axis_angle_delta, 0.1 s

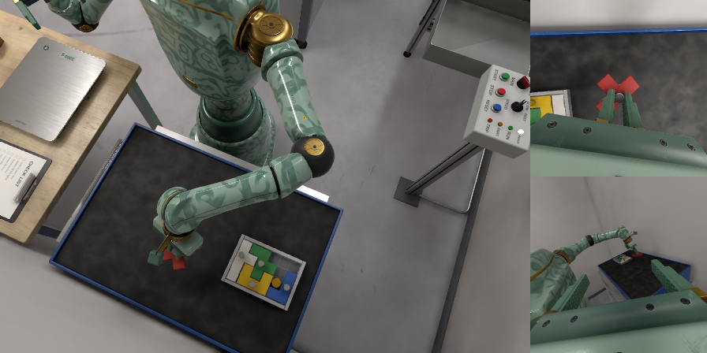R 307 -191 1284, 27 96 -7, 96 -28 -4, 110. L 572 343 1068, 37 -3 -93, -6 -100 1, 15. Base. Camera 526 580 1963, -25 -19 -95, -60 80 0

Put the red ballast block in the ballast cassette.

right position: 0.0 0.0 0.0; rotation: -0.48 -0.55 -0.68 0.1
left position: -2.9 4.7 0.0; rotation: 0.00 0.00 -1.00 7.5; gripper: 0.0
